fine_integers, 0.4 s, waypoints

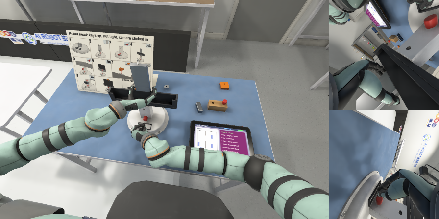R 400 160 49, 82 1 -58, -1 100 0, 0, tips 13 35 105, 18 43 106, 4 41 105. L 485 161 202, 100 0 -6, 0 100 1, 68, tips 13 1 105, 18 -79 105, 4 -80 105. Base. Camera 124 14 632, 55 10 -83, 16 -99 -2
40030,16021,4943,-81,21869,71,0,1262,3509,10457,1818,4253,10562,382,4130,10464,48547,16079,20241,115,16342,55,6808,1299,112,10453,1800,-7939,10547,370,-7973,10549,0,0,0

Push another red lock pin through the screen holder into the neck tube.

37520,12202,8864,1743,22929,330,35,1301,3864,10299,1765,3891,10435,386,4087,10447,42312,16366,21052,1016,15251,956,7657,1297,478,10453,1802,-8404,10548,370,-8333,10550,-10,12,2
